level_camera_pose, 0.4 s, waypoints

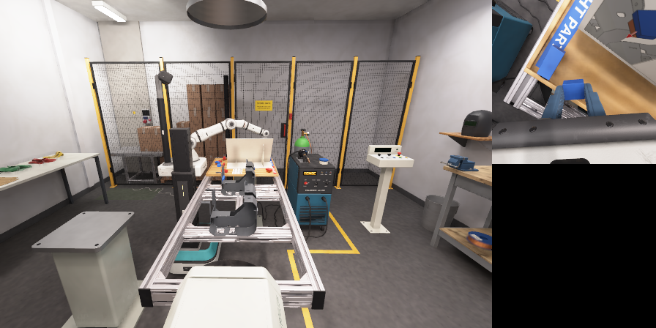R 187 532 2028, 1 100 0, -76 1 -66, 31. Base. Camera 638, 0 30 96, 100 0 0
R547633757501600500424501434031 B500500500

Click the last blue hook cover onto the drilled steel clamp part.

R533603739501600500407501464000
